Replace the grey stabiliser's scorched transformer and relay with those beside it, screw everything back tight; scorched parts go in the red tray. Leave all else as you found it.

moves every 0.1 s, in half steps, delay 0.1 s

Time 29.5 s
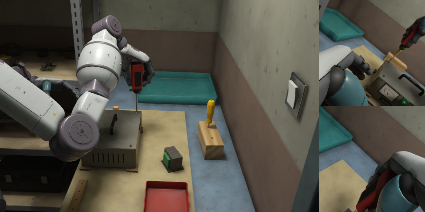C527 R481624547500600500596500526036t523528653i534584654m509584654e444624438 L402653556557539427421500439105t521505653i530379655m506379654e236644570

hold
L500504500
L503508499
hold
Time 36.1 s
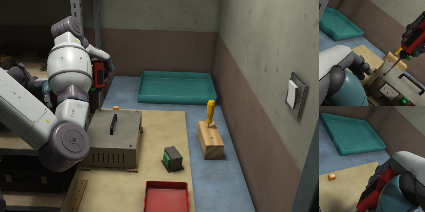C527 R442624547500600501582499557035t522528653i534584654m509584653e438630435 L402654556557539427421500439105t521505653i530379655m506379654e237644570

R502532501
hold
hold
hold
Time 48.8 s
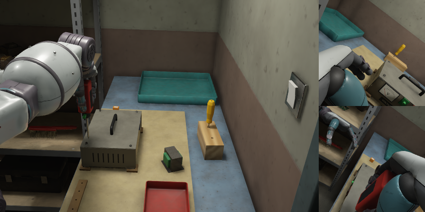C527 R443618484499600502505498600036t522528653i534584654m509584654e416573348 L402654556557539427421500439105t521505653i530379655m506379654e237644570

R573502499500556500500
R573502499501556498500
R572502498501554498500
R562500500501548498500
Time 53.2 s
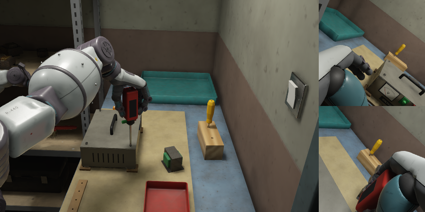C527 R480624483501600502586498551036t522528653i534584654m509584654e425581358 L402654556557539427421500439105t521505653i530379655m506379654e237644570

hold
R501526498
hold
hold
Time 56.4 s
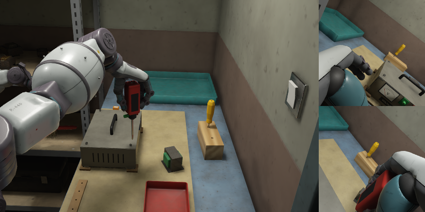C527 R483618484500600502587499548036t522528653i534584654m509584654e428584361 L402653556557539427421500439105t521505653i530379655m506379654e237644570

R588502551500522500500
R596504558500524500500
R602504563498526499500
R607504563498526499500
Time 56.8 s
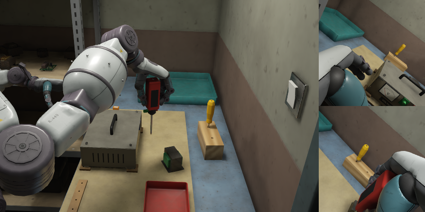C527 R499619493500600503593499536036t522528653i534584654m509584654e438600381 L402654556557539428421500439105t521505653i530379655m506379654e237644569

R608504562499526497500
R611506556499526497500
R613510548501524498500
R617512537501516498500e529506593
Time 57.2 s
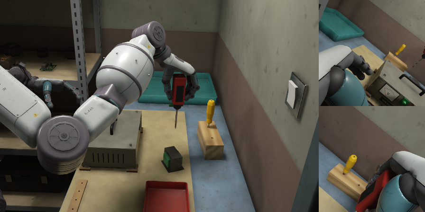C527 R522620506500600502598500518036t522528653i534584654m509584654e449607407 L402654556557539428421500439105t521505653i530379655m506379654e237644569

R619516524
R609518514
R591520505
R564522501
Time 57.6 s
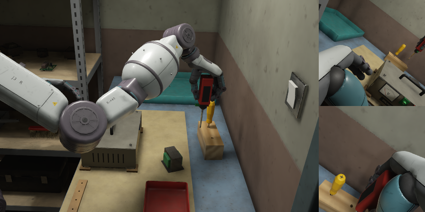C527 R547623513499600502600501509036t522528653i534584654m509584654e455605425 L402654556557539428421500439105t521505653i530379655m506379654e237644569

R537524500
R516528500
R507528499
R503522499
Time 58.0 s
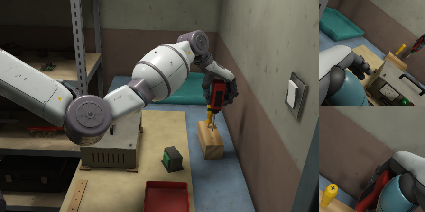C527 R559628514500600502600500509036t522528653i534584654m509584654e456605430 L402654556557539427421500439105t521505653i530379655m506379654e237644570

hold
hold
hold
R498500499
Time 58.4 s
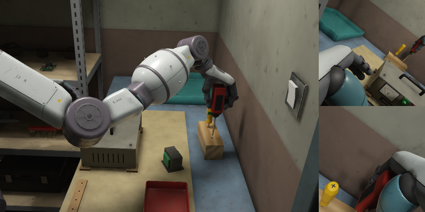C527 R559631514501600502600499509036t522528653i534584654m509584654e456606430 L402654556557539427421500439105t521505653i530379655m506379654e237644570

R498508499499500497500
R500516500
R500522500
R500524500
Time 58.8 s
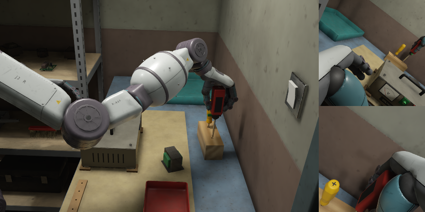C527 R559634514502600502600498509036t522528653i534584654m509584654e455607429 L402654556557539427421500439105t521505653i530379655m506379654e237644570

R498530499
R498534499
R500540500
R500544500
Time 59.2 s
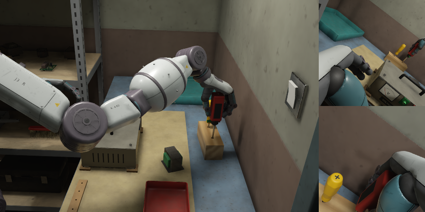C527 R559641514502600502600498509036t522528653i534584654m509584654e453609429 L402654556557539427421500439105t521505653i530379655m506379654e237644570

R499540502
R500530500
R500520500
R498516499e499500497
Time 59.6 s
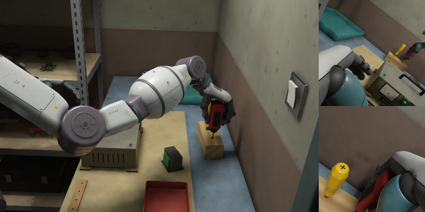C527 R559649514501600502600498509036t522528653i534584654m509584654e452612430 L402654556557539427421500439105t521505653i530379655m506379654e237644570

Re502498496
hold
hold
hold
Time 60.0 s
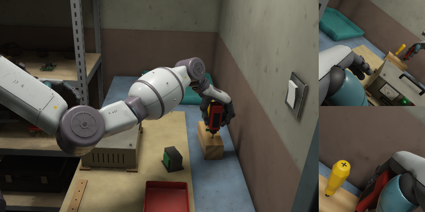C527 R559650514502600502600498509036t522528653i534584654m509584654e452612429 L402654556557539427421500439105t521505653i530379655m506379654e237644570

hold
hold
L502498501
L504498502
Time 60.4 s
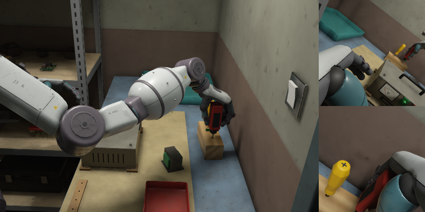C527 R559650514502600502600498509036t522528653i534584654m509584654e452612429 L402654556557539427421500439105t521505653i530379655m506379654e237644570

hold
hold
hold
hold
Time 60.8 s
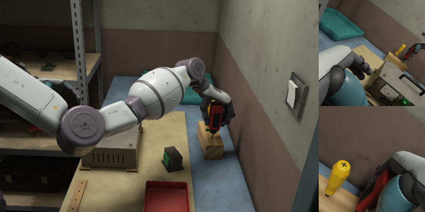C527 R559650514502600502600498509036t522528653i534584654m509584654e452612429 L402654556557539427421500439105t521505653i530379655m506379654e237644570

hold
R501502498
hold
Rt502527493i499487497m499487496
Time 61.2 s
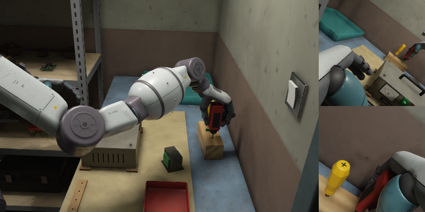C527 R559650514502600502600498509036t522528653i534584654m509584654e452612429 L402654556557539427421500439105t521505653i530379655m506379654e237644570

Rt501509498i500496499m500496498
R500502500t500499500i500501500m500501500
hold
Ri500501500m500501500
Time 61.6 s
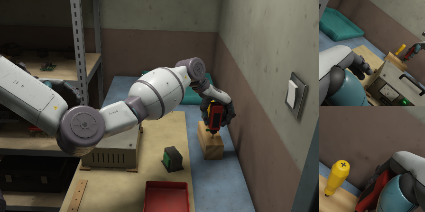C527 R559650514502600502600498509039t522526653i534586654m509586654e452612429 L402654556557539427421500439105t521505653i530379655m506379654e237644570

R500500500t499500500
Rt500498500i500503500m500503500
Rt500494500i500507500m500508500
R500498500t500491500i500511500m500511500
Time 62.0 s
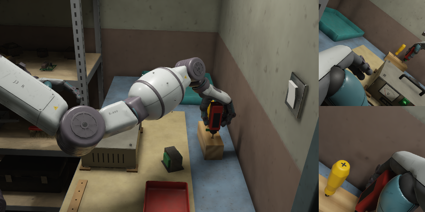C527 R559650514502600502600498509041t522525653i534587654m509587654e452612429 L402654556557539427421500439105t521505653i530379655m506379654e237644570

R500488500t499491500i500511500m500511500
R499474502i500508500m500508500
R499464502
R500456500
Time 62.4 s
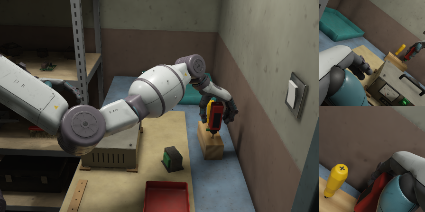C527 R559646514502600502600498509064t521516653i534600654m509600654e452612429 L402654556557539427421500439105t521505653i530379655m506379654e237644570

R500436500
R499414502
R491400500
R476400498e518466492
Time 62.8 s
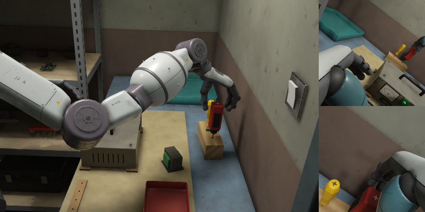C527 R559631514502600502600498509066t521515653i534601654m509601654e455608429 L402654556557539427421500439105t521505653i530379655m506379654e237644570

R439434494e501488469
R403474490t500504500i500498500m500499500e481514451
R382508490499502502500t500508500i500495500m500495500e470532447
R379512495t500511500i500491500m500492500e469530453
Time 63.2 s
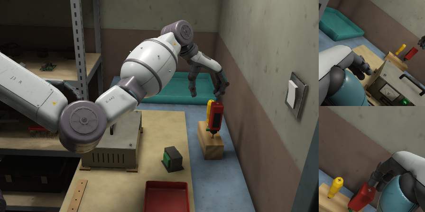C527 R544619513503600502600497508063t521517653i534600654m509601654e455606423 L402654556556539427421500439105t521505653i530379655m506379654e237644570

R376522500500504504500t500511500i500489500m500489500e468532462
R377526503t500509500i500489500m500489500e467532468
R376530505498504504500t500502500i499499500m500499500e468532475 L500500500
R379528504498504504500t501513497i499494499m499494498
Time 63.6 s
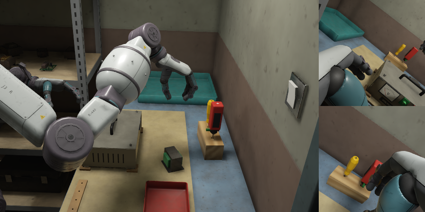C527 R517623513502600502600498506039t521529653i534588655m509588654e447613413 L402654556557539427421500439105t521505653i530379655m506379654e237644570

R377530503498504504500t500499500i500498500m500498500
R377528503498504504500t500501500i500499500m500499500
R378528506498504504500t501511498i500494499m500494499
R378530506498504504500t500499500i500499500m500500501e472532501
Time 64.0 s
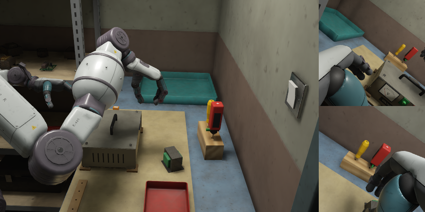C527 R491628513502600501600498503035t521532653i533586654m509587654e440620409 L402654556557539427421500439105t521505653i530379655m506379654e237644570

R378530506498504504500t500504500i500497500m500498500e472532505
R383530504498504504500t499492502i500503501m500502501e469534510
R409534503498504504500e470530509
R439544503e474526502
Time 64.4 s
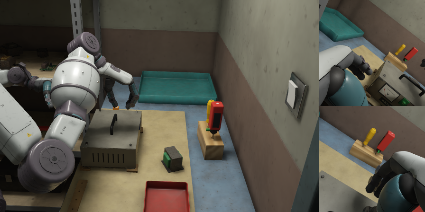C527 R469633514502600501600498500029t522535653i533583654m509585654e433627409 L402653556557539427421500439105t521505653i530379655m506379654e237644570

R470546501e478518495
R490538501e483510493
R500520500e491502495
hold
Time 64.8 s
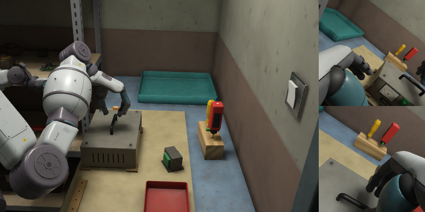C527 R460643515500600500600500499034t521531653i533585655m509585654e428631408 L402653556557539427421500439105t521505653i530379655m506379654e237644570

hold
hold
hold
R501516503
R501532503
